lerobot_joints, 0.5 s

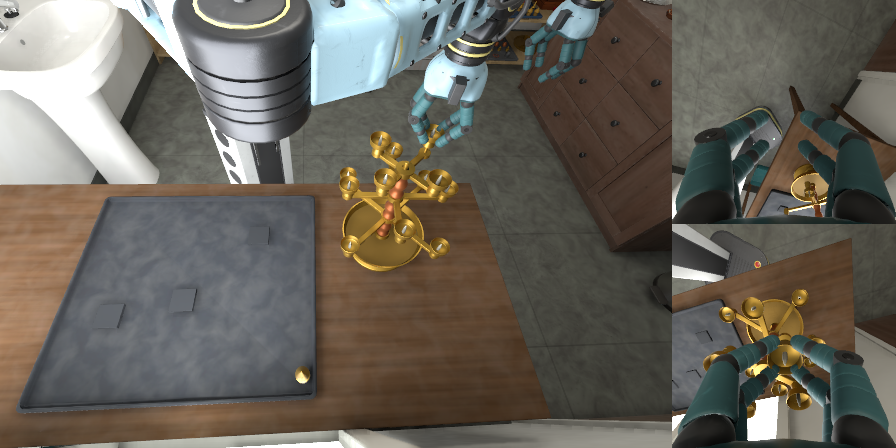R joints 87 20 -89 100 87 -91 55, 419 -8 327, 0 -1 -100, 90 43 -1, 10, tips 18 -12 130, 19 14 130, -19 15 130, -19 -13 130. L joints 99 64 -109 89 -86 79 -5, 502 380 299, 0 0 -100, 88 -47 0, 32, tips 19 24 131, 19 -24 131, -19 -24 131, -19 24 131. Torso joints 852. Base. Camera 527 -448 686, -29 44 -85, 79 61 5
{"right_j1.pos": 86.8, "right_j2.pos": 20.0, "right_j3.pos": -88.6, "right_j4.pos": 100.3, "right_j5.pos": 87.2, "right_j6.pos": -91.1, "right_j7.pos": 54.6, "right_grip.pos": 9, "right_thumb_x.pos": 18.5, "right_thumb_y.pos": -11.8, "right_thumb_z.pos": 130.3, "right_index_x.pos": 18.6, "right_index_y.pos": 14.5, "right_index_z.pos": 129.8, "right_middle_x.pos": -18.6, "right_middle_y.pos": 14.8, "right_middle_z.pos": 130.2, "right_ring_x.pos": -18.6, "right_ring_y.pos": -12.8, "right_ring_z.pos": 130.3, "left_j1.pos": 99.1, "left_j2.pos": 64.5, "left_j3.pos": -108.7, "left_j4.pos": 88.8, "left_j5.pos": -85.7, "left_j6.pos": 79.3, "left_j7.pos": -4.6, "left_grip.pos": 29, "left_thumb_x.pos": 18.8, "left_thumb_y.pos": 24.2, "left_thumb_z.pos": 131.3, "left_index_x.pos": 18.6, "left_index_y.pos": -24.0, "left_index_z.pos": 130.7, "left_middle_x.pos": -18.6, "left_middle_y.pos": -24.5, "left_middle_z.pos": 130.8, "left_ring_x.pos": -18.6, "left_ring_y.pos": 24.2, "left_ring_z.pos": 131.0, "t1.pos": 852.0, "forward.pos": 0.0, "left.pos": 0.0, "turn_left.pos": 0.0}

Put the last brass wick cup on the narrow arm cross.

{"right_j1.pos": 85.2, "right_j2.pos": 19.9, "right_j3.pos": -89.9, "right_j4.pos": 99.8, "right_j5.pos": 85.4, "right_j6.pos": -89.7, "right_j7.pos": 55.1, "right_grip.pos": 0, "right_thumb_x.pos": 17.9, "right_thumb_y.pos": -5.4, "right_thumb_z.pos": 128.1, "right_index_x.pos": 19.6, "right_index_y.pos": 3.6, "right_index_z.pos": 125.2, "right_middle_x.pos": -17.6, "right_middle_y.pos": 3.0, "right_middle_z.pos": 125.3, "right_ring_x.pos": -17.6, "right_ring_y.pos": 0.0, "right_ring_z.pos": 124.6, "left_j1.pos": 99.1, "left_j2.pos": 64.5, "left_j3.pos": -108.8, "left_j4.pos": 88.8, "left_j5.pos": -85.7, "left_j6.pos": 79.3, "left_j7.pos": -4.6, "left_grip.pos": 29, "left_thumb_x.pos": 18.8, "left_thumb_y.pos": 24.2, "left_thumb_z.pos": 131.2, "left_index_x.pos": 18.6, "left_index_y.pos": -24.9, "left_index_z.pos": 130.6, "left_middle_x.pos": -18.6, "left_middle_y.pos": -24.4, "left_middle_z.pos": 130.7, "left_ring_x.pos": -18.6, "left_ring_y.pos": 24.7, "left_ring_z.pos": 130.9, "t1.pos": 852.0, "forward.pos": -0.1, "left.pos": -0.1, "turn_left.pos": 0.0}
